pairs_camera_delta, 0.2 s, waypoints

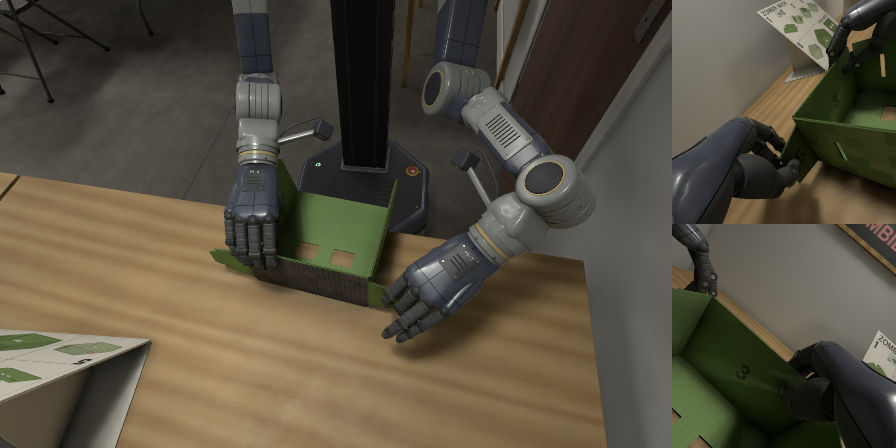R -98 48 604, 6 88 47, -4 47 -88, 0, tips 17 59 117, 20 74 124, 4 67 125, -13 65 121, -27 68 109. L 103 105 561, -24 54 81, 80 -36 48, 1, tips 28 -49 120, 21 -75 125, 3 -55 125, -13 -107 122, -28 -104 102. Base. Camera 601, -7 -55 -83

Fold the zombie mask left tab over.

R: position x=+1 y=+9 z=+10 rotation rx=+0.7 ry=-0.3 rz=-0.2 thumb thumb_x=+1 thumb_y=+13 thumb_z=-9 index index_x=+0 index_y=-15 index_z=-3 middle middle_x=+1 middle_y=-9 middle_z=-4 ring ring_x=+1 ring_y=-1 ring_z=+0 little little_x=+0 little_y=+0 little_z=+0 | L: position x=+0 y=-1 z=+1 rotation rx=-0.4 ry=-4.6 rz=-7.8 thumb thumb_x=+0 thumb_y=+0 thumb_z=+0 index index_x=+0 index_y=+0 index_z=+0 middle middle_x=+0 middle_y=+0 middle_z=+0 ring ring_x=+0 ring_y=+0 ring_z=+0 little little_x=+0 little_y=+0 little_z=+0 | base forward=+0 left=+0 turn_left=+0.0
